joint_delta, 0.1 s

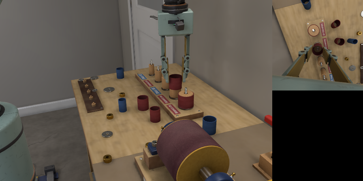R joints 94 32 107 0 41 -74, -26 -725 915, 0 0 -100, 34 94 0, 49. Torso joints 20. Base. Camera -930 -314 1300, 88 -24 -41, -29 -95 -6

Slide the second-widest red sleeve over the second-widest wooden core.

R500510508500481500498 B500500500
